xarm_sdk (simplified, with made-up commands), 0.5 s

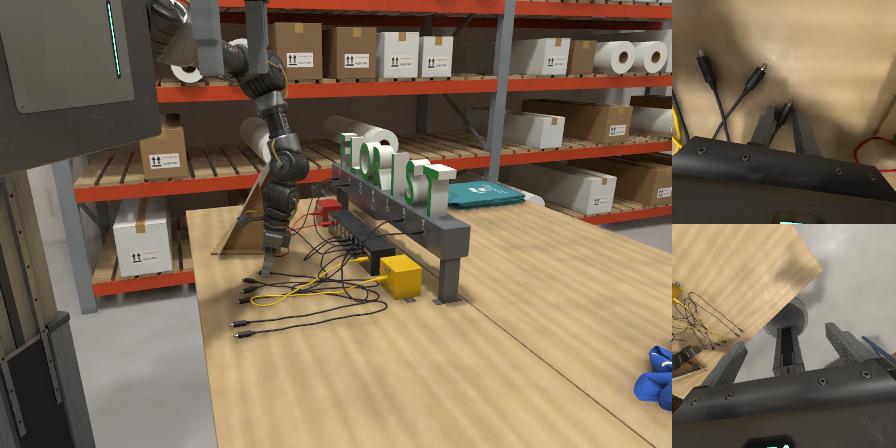R 380 -77 534, 0 0 -100, 0 -100 0, 110. L 161 542 14, -23 -7 -97, -29 96 0, 27. Base. Camera 580 -557 530, -19 93 -32, 98 20 -1
right.set_servo_cartesian([379.6, -76.6, 533.7, -180.0, 0.0, 0.0])
right.set_gripper_position(850)
left.set_servo_cartesian([160.8, 541.7, 14.1, -179.9, -13.9, -163.1])
left.set_gripper_position(208)
base.move(0.0, 0.0, 0.0)

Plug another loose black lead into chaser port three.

right.set_servo_cartesian([379.7, -76.4, 533.7, -180.0, 0.0, 0.0])
left.set_servo_cartesian([160.1, 542.3, 13.9, -180.3, -14.0, -163.0])
left.set_gripper_position(0)
